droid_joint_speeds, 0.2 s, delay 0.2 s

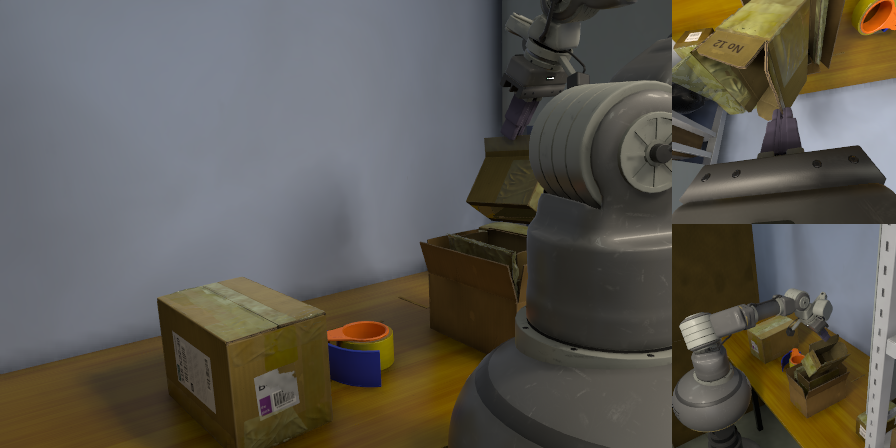R joints 111 57 101 118 118 -53 -169, 410 -277 355, 51 0 -86, 0 100 0, 2. Torso joints 127. Camera -308 480 418, 85 -48 -20, -50 -86 -6

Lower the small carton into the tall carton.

[-0.01, 0.05, -0.15, 0.08, -0.16, 0.13, 0.03, 1.00, 0.000]
